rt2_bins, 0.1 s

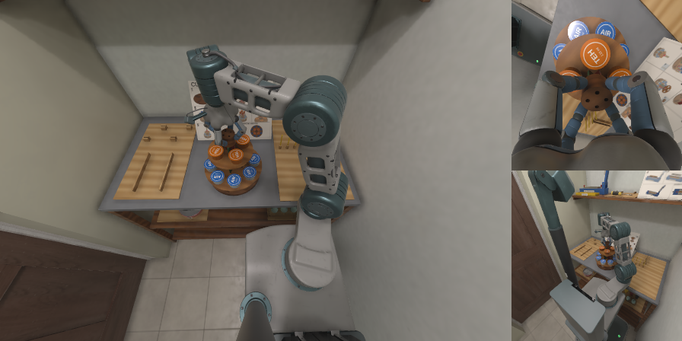R 466 257 272, 13 -3 -99, 96 -26 14, 49, tips 0 -34 157, 33 0 157, 0 34 157, -34 0 157. Base. Camera 10 161 729, 54 -1 -84, -2 -100 0

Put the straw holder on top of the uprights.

0 128 128 126 128 128 128 201 128 128 128 128 128 128 128 128 128 128 128 128 128 128 128
